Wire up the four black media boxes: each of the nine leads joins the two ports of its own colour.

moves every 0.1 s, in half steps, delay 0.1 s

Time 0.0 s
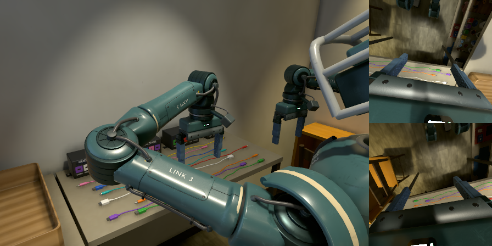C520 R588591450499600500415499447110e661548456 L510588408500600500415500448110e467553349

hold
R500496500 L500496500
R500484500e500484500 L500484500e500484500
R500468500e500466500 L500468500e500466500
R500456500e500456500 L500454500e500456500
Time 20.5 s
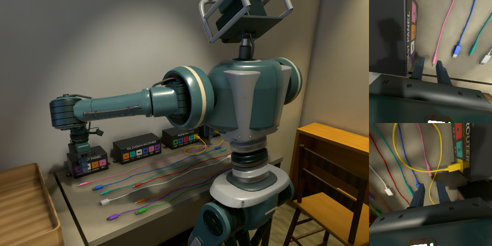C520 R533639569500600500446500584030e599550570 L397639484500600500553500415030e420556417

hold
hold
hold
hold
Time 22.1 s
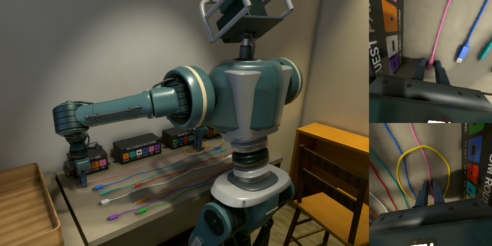C520 R519653560500600499443501582014e582559569 L396654478500600501556501417024e421561417

R500506500
R501502502
R508500507e505492501
R519500512
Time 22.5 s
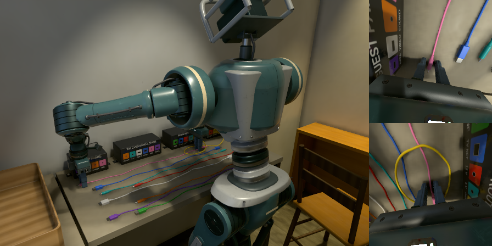C520 R520654560500600499443501582017e582560569 L396654478500600501556501417024e421561417

R523500516
R522500515
R512502509
R502504503
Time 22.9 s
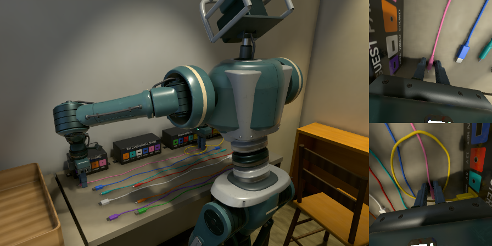C520 R524654563500600499443501583017e586558569 L396654478500600501556501417024e421561417

hold
R500504500500500500483 L500502500501500502476
hold
L500502500500500500500
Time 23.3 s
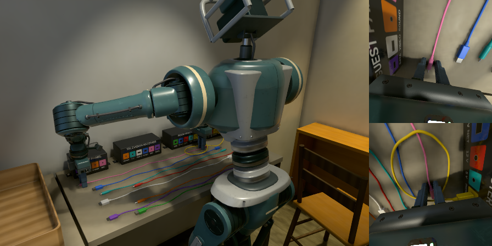C520 R524654563500600499443500582016e586558569 L396654478500600501556501417023e421561417

hold
hold
hold
hold
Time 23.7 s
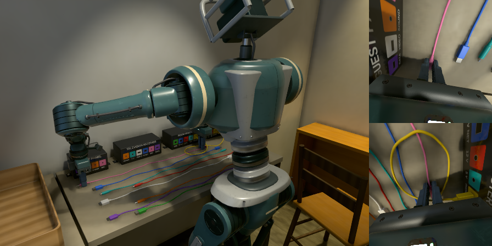C520 R524654563499600499443500582009e586558569 L396654478500600501557501418010e421561417

hold
R500478500500494500500 L500488500
R500454500500488500500 L502474499500502500500
R497440499500480500500 L502466496500514500500
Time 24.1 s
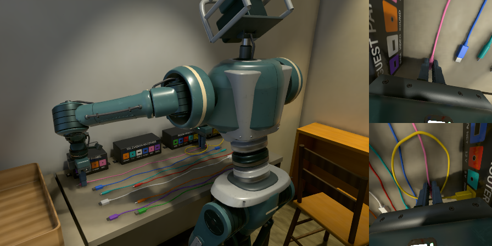C520 R524651564499600499441500581009e587557569 L396652478499600501556501417010e421561416

R495440496499470498500 L502466496500526500500
R482444489499466498500 L502464499500534500500
R471452482500466500500 L502464499500536500500
R460464475500466500500 L504466500500538500500
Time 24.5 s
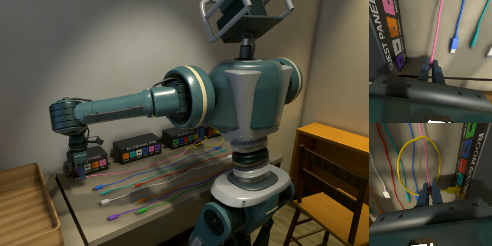C520 R523640562500600499427501568009e588551570 L397645478499600501542501409010e421558413

R453476472500466500500 L507468500500536500500
R450486469500466500500e447492496 L513470506499536498500
R449494467500466500500e446496494 L518474511499536498500
R447498468501466502500e447502492 L521478516500538500500
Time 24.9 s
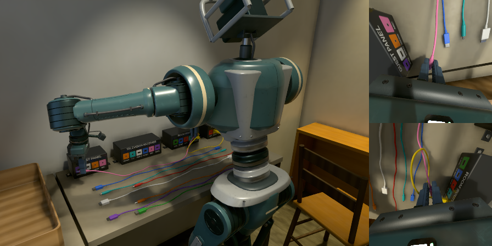C520 R513634557500600499412501548009e580548569 L398638478500600501516501401010e421556411

R449500467501466502500e447506489 L523484516500538500500
R449500467500466500500e448506486 L524488518500536500500
R449502467500466500500e447504484 L526492522500536500500
R449502467498466501500 L526498522500536500500e497498518
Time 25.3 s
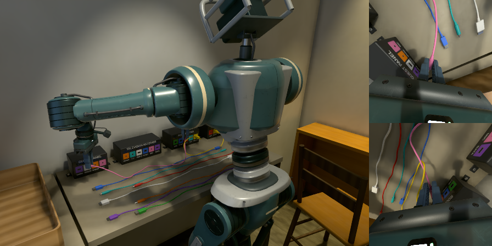C520 R501634548500600499402500520009e568549567 L404634482500600501484501401010e421555411

R449502467498466501500 L526500522500536500500e497496518
R449500467500468500500 L525500523500536500500
R450502469501468502500 L525504523500536500500
R447500468501466502500 L526504524500536500500
